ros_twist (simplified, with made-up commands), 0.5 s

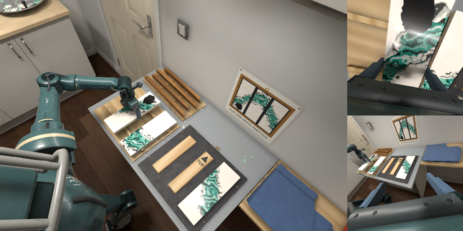R 323 -359 306, 57 67 -48, 71 -69 -12, 110. L 366 465 86, 0 0 -100, 28 -96 0, 103. Base. Camera 318 -192 958, 23 51 -83, 91 -41 -1

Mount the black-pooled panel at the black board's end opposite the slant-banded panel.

right_twist: {linear: {x: 0.000, y: 0.000, z: 0.000}, angular: {x: 0.00, y: 0.00, z: 0.00}}
right_gripper: {position: 0.110}
left_twist: {linear: {x: 0.020, y: -0.048, z: 0.009}, angular: {x: 0.00, y: 0.00, z: -0.52}}
left_gripper: {position: 0.093}
cmd_vel: {linear: {x: 0.000, y: 0.000}, angular: {z: 0.000}}
